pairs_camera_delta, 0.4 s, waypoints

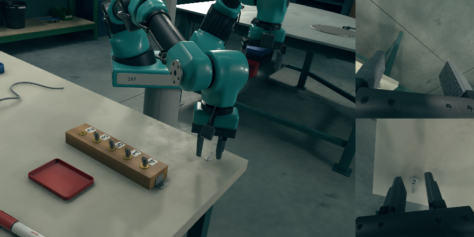R 72 71 777, -12 89 44, -99 -14 2, 34. L 242 -166 1005, -12 88 45, 99 14 -1, 94. Camera 1289, 12 -88 -45

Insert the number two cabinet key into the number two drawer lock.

R: position x=-1 y=+23 z=+6 rotation rx=-0.1 ry=+0.0 rz=+0.1 grip=-7
